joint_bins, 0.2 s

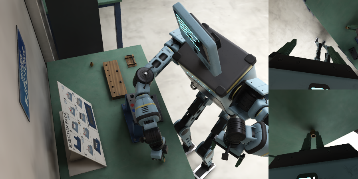R joints 122 -8 -105 59 115 -72 115, 516 130 38, -16 21 -96, -81 -59 0, 16. L joints 146 72 -84 115 -67 115 -122, 388 372 278, -1 0 -100, 17 -99 0, 110. Torso joints 374. Base. Camera 1078 646 1510, -38 -51 -77, -79 62 -1

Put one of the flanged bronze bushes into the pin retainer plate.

138 138 134 141 131 121 132 0 128 128 128 128 128 128 128 255 128 128 128 128
